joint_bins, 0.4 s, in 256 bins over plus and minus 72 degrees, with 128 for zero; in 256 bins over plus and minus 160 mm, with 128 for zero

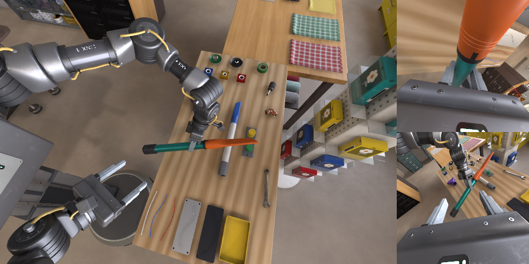R joints 72 7 -68 127 -65 -44 -55, 412 146 1208, 33 80 -49, 89 -44 -12, 75. L joints 81 48 -104 76 -66 28 -59, 511 348 972, -19 -45 -87, 8 -90 44, 34. Torso joints 880. Camera 624 105 1697, -13 39 -91, 97 26 -2

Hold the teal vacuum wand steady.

114 120 117 109 134 118 119 174 115 140 144 146 143 121 160 0 128
